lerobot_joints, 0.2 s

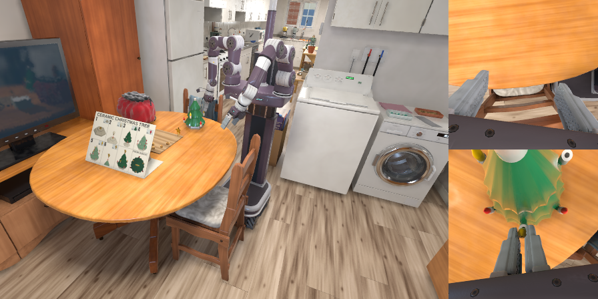R joints 101 -4 88 97 125 15 -2, 67 -401 146, 19 -17 -97, -71 -71 -1, 12. L joints -8 26 39 77 41 42 57, 486 32 285, 2 -44 -90, -99 14 -9, 94. Torso joints 832. Base. Camera 1571 571 822, -77 -40 -50, -49 87 6
{"right_j1.pos": 101.5, "right_j2.pos": -4.1, "right_j3.pos": 88.3, "right_j4.pos": 97.3, "right_j5.pos": 125.3, "right_j6.pos": 15.4, "right_j7.pos": -2.0, "right_grip.pos": 12, "left_j1.pos": -7.7, "left_j2.pos": 25.8, "left_j3.pos": 38.7, "left_j4.pos": 76.7, "left_j5.pos": 41.1, "left_j6.pos": 41.6, "left_j7.pos": 56.6, "left_grip.pos": 100, "t1.pos": 831.6, "forward.pos": 0.0, "left.pos": 0.0, "turn_left.pos": 0.0}

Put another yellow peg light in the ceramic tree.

{"right_j1.pos": 101.7, "right_j2.pos": -2.5, "right_j3.pos": 88.0, "right_j4.pos": 97.0, "right_j5.pos": 128.1, "right_j6.pos": 15.9, "right_j7.pos": -5.1, "right_grip.pos": 0, "left_j1.pos": -7.7, "left_j2.pos": 25.6, "left_j3.pos": 38.5, "left_j4.pos": 76.8, "left_j5.pos": 41.0, "left_j6.pos": 41.8, "left_j7.pos": 56.8, "left_grip.pos": 100, "t1.pos": 829.9, "forward.pos": 0.0, "left.pos": 0.0, "turn_left.pos": 0.0}
